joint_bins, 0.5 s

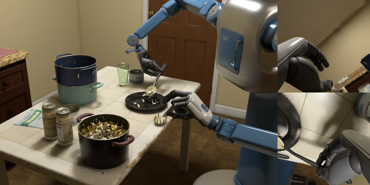R joints 34 98 -72 98 116 -86 51, 268 -602 135, -61 75 -25, -5 -34 -94, 5, tips 20 50 176, 33 76 178, 6 77 177, -15 61 80, -31 60 72. L joints 19 61 -74 132 -105 -42 132, 487 51 224, 71 -63 -31, -18 26 -95, 36, tips 21 -37 177, 34 -95 178, 9 -95 178, -14 -57 94, -31 -56 84. Torso joints 409. Camera 1012 1188 848, -29 -87 -41, -95 31 1

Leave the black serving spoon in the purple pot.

128 125 120 117 157 138 93 0 127 128 128 128 128 128 128 128 128 128 128 128 128 128 128 128 128 128 128 128 128 128 68 128 128 128 128 128 128 128 128 128 128 128 128 128 128 128 128
